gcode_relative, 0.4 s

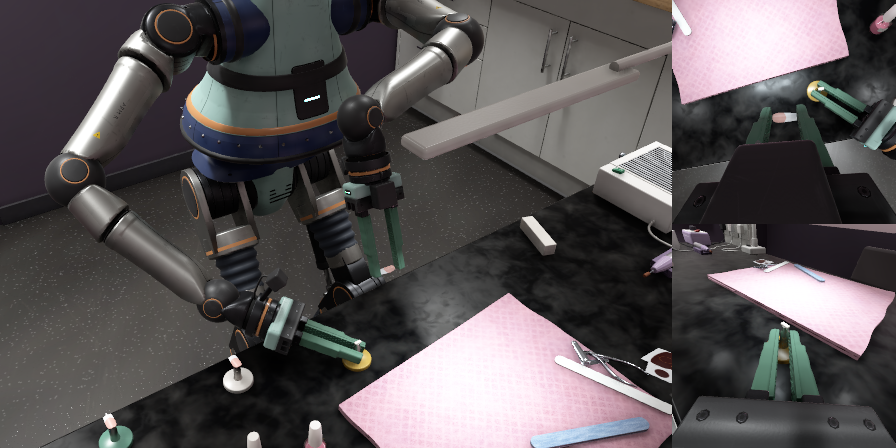R 550 -188 22, 71 66 -26, 68 -73 0, 12. L 519 -110 139, 41 -4 -91, -11 -99 -1, 31. Camera 1106 -625 793, -65 47 -60, 57 82 1

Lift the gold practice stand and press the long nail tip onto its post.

T1 G91 G1 X-4.4 Y9.7 Z27.0 A0.0 B0.1 C-0.5 S9.3
T2 G91 G1 X0.0 Y0.0 Z0.0 A0.0 B0.0 C0.0 S27.6
